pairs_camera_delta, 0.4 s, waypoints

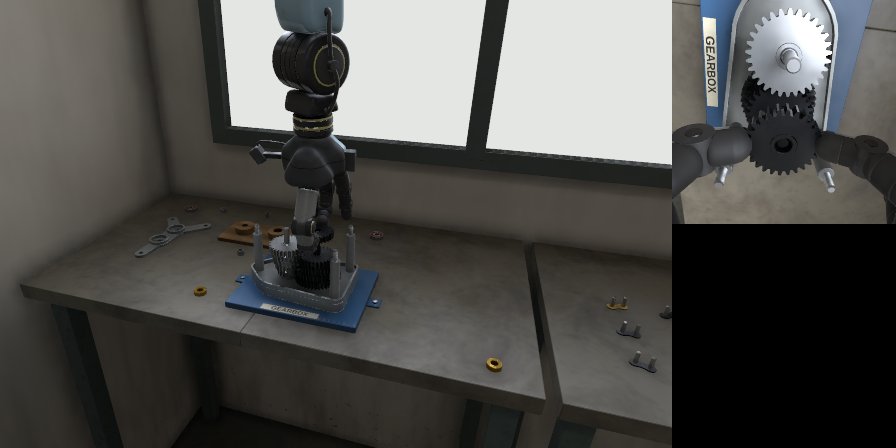R -32 17 762, 1 88 48, 23 -47 85, 43, tips 0 -35 157, 30 96 176, 0 32 161, -30 95 176. Camera 463, 1 -90 -43

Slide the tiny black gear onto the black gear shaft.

position x=+0 y=+16 z=+7 rotation rx=+0.4 ry=-0.6 rz=+0.1 grip=-15 thumb thumb_x=+0 thumb_y=+8 thumb_z=-3 index index_x=+0 index_y=+0 index_z=+0 middle middle_x=+0 middle_y=-15 middle_z=-5 ring ring_x=+0 ring_y=+0 ring_z=+0
